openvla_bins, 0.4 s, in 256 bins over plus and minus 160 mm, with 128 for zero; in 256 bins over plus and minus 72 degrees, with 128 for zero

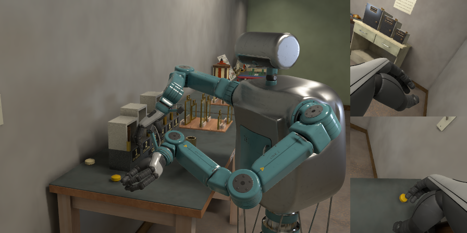R -102 108 1463, 0 97 25, -94 8 -34, 56, tips 15 11 124, 22 82 126, 4 82 125. L -139 187 1058, -86 44 -25, -37 -23 90, 14, tips 15 -33 124, 21 -62 125, 4 -61 125. Base. Camera 612, 1 -97 -25

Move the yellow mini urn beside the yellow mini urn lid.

113 81 154 127 150 132 149 128 128 128 128 128 128 128 128 128 128 128 128 128 128 128 39 128 128 128 128 128 128 128 128 128 128 128 128
